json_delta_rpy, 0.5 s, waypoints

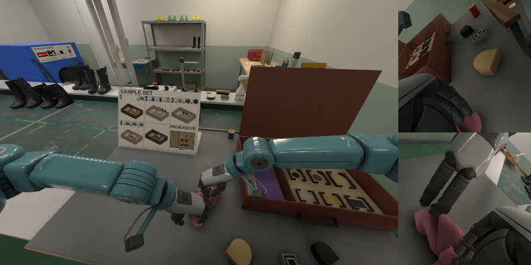R 400 -43 45, 0 0 -100, 14 99 0, 1, tips 15 41 123, 21 58 124, 4 57 125. L 314 26 54, -1 3 -100, -19 98 3, 36, tips 15 -21 124, 21 -72 126, 4 -73 125. Base. Head 0 37. Camera 161 0 489, 80 0 -60, 0 -100 0

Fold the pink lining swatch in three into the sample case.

{"right": {"grip": 0.00, "thumb": {"thumb_x": 1.1, "thumb_y": 8.8, "thumb_z": -3.1}, "index": {"index_x": -0.3, "index_y": -7.0, "index_z": -2.6}, "middle": {"middle_x": 0.1, "middle_y": -3.6, "middle_z": -1.7}}, "left": {"position": {"x": 5.0, "y": -8.4, "z": -12.7}, "rotation": {"roll": 1.3, "pitch": 0.0, "yaw": 12.4}, "grip": 0.30, "thumb": {"thumb_x": -0.1, "thumb_y": -4.9, "thumb_z": -0.2}, "index": {"index_x": 0.0, "index_y": 4.2, "index_z": -0.2}, "middle": {"middle_x": 0.0, "middle_y": 2.6, "middle_z": -0.2}}, "head": {"pan": 0.1, "tilt": 0.0}}
